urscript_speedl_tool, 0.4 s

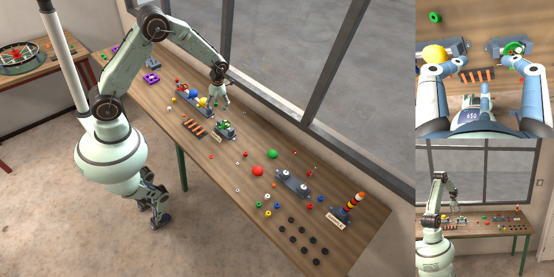R 53 875 968, 1 100 0, 5 0 -100, 68, tips 0 -42 146, 36 21 147, -36 21 146. Base. Camera 1021, 0 76 64, 100 0 0

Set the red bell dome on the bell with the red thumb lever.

speedl(in_tool([0.119, 0.250, -0.023, 0.00, -0.01, -1.62]), a=5)
rq_move(132)
set_thumb([0.000, 0.000, 0.000])
set_index([0.000, 0.000, 0.000])
set_middle([0.000, 0.000, 0.000])
set_base([0.000, 0.000, 0.000])
